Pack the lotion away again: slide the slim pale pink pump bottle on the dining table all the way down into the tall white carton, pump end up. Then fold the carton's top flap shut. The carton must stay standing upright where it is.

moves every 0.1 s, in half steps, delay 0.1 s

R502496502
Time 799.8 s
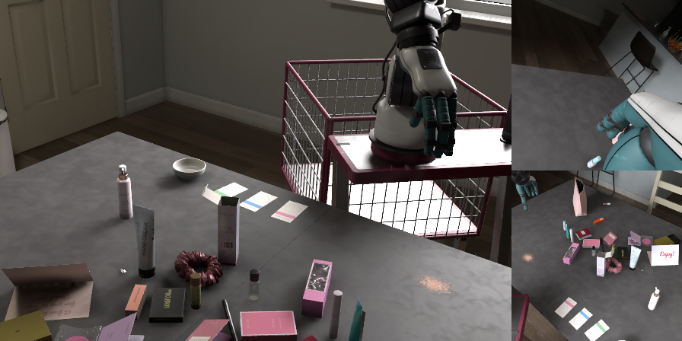C527 R578598475500600500516500401096t515488623i521606624m504606625r487607622e599503583

hold
Ri501500500r500489501
Ri502500500m501500500r500458494
Rm502500500r502436467
Rm502500500r503448447
Ri501500500r502477457
Rr501496478
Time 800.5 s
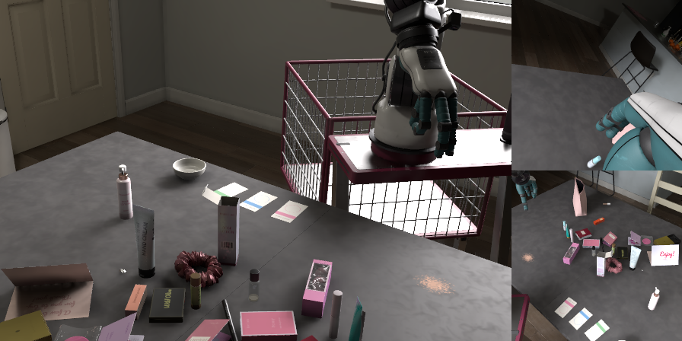C527 R578598475500600500516500401096t515488623i523606624m506606625r490540581e599503583

Rr500499493
Rt500501500i500499500m500499500r500500495
R495498506500502500500t500512501i500485501m500488500r500501496
R485500510500504500500i500485501
R468500519500510500500t500514501i500487500m500488500
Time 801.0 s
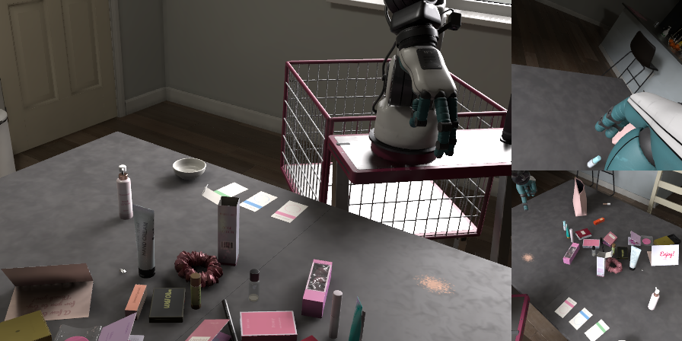C527 R577598476500600500515500401083t515497624i524593626m506597625r490540566e599503583

R453502525500514500500t500512500i500489500m500488500
R432504535500518500500t500513500i500489500m500488500
R411506545500524502500t500506500i500495500m500488500
R396508551500530502500t500505500i500496500m500495500
R394508553500532500500t500501500i500499500m501500500
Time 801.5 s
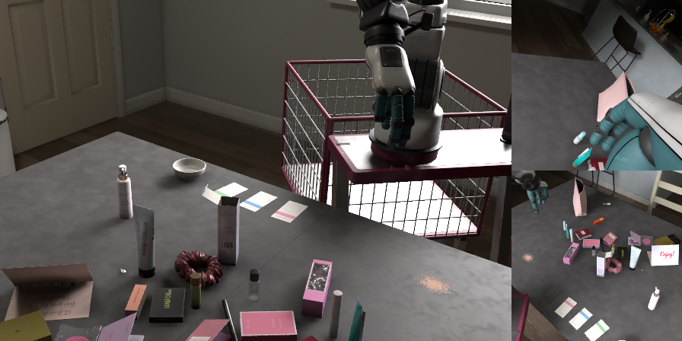C527 R556600486500600500495500400055t515511624i524581625m506581625r490540566e599503585

R392508553500532500500t500509499i500494499m500497499r500500499
R392510553500530502500t500503500i500499500m500498500r500500501
R392510553500530502500t500509499i500495500m500494499r500500499
R390508555500532502500t500498500i500502500m500500501r500500501
R390508555500532500500m500501500
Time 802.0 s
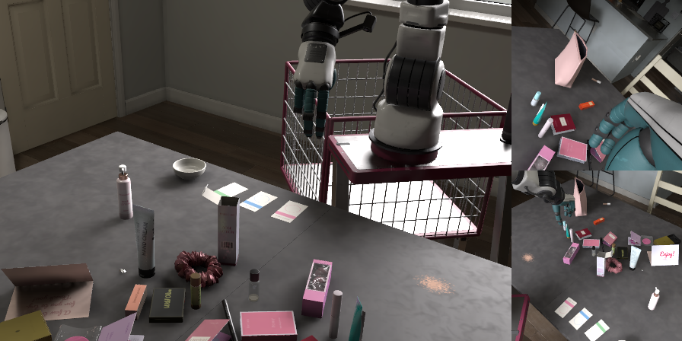C527 R526603500500600500466500406043t515519624i524576625m506577625r490540566e594503582

R392508555502530500500i500503500
R388510555502532502500
R388510555500532502500
R390510555500532502500
R390512555500532502500
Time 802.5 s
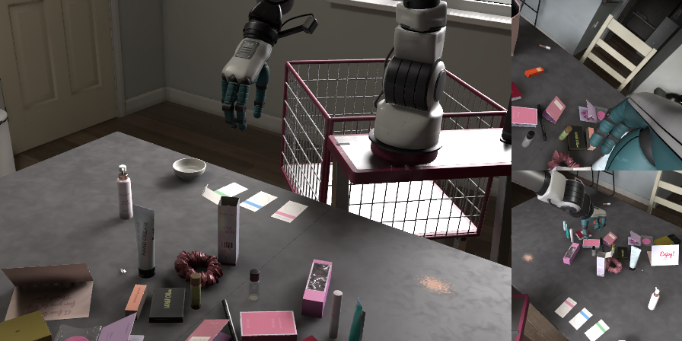C527 R496607514501600500441500420050t515514624i524579625m506580625r490540567e585505571

R390514555500532502500
R390518555500532502500
R394520553500534500500
R394524551500534500500
R394530551500534502500
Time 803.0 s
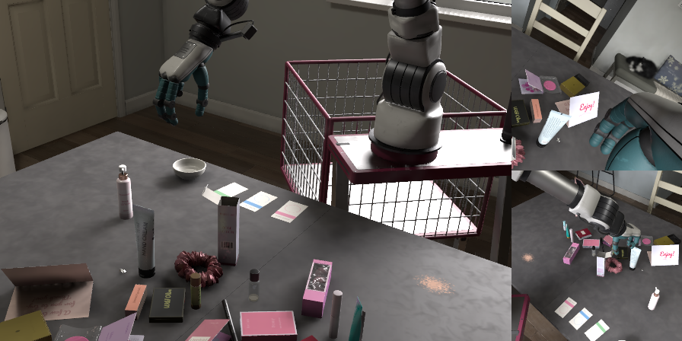C527 R466613529501600500419501442050t515514624i524579625m506580625r490540567e567512559

R398536550502534502500
R404546548502536502500
R411556543500536502500
R430560535500532502500
R456560521500524502500
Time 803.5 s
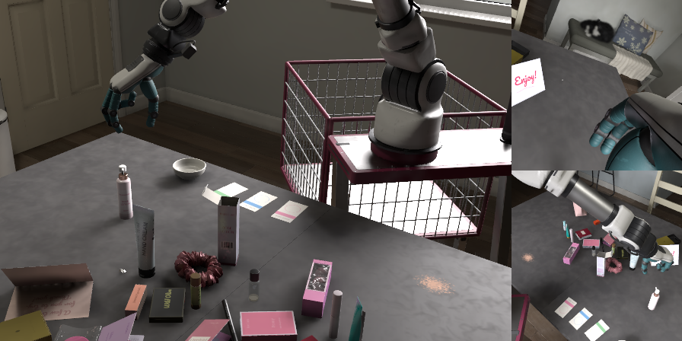C527 R441627541501600500405501470050t515514624i524579625m506580625r490540567e548525549

R477548512500516502500
R491534507500510502500
R500516504500506502500
hold
R502498500
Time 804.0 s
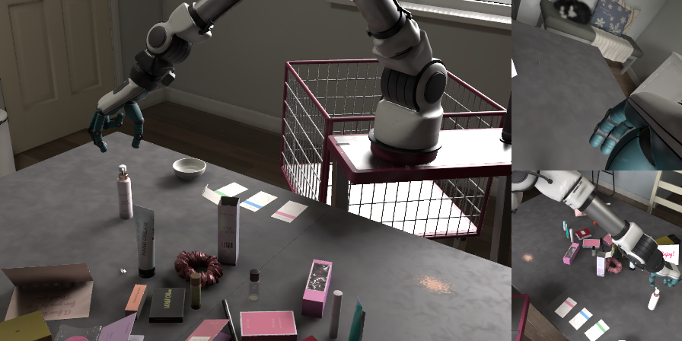C527 R438635542500600500402500479050t515514624i524579625m506580625r490540567e543529547

hold
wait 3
R504494502
R504492502
hold
hold
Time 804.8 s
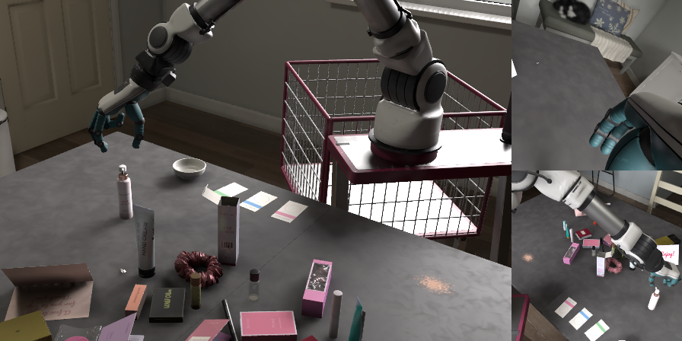C527 R438635542500600500402500479050t515514624i524579625m506580625r490540567e543529547

hold
R502508502t500511500i500488500m500488500
R504522502t500505500i500498500m500498500r500500499
R504540502t500504500i500497500m500497500
R504550504t500503500i500495500m500495500
R504542502500500500500i500495500m500495500
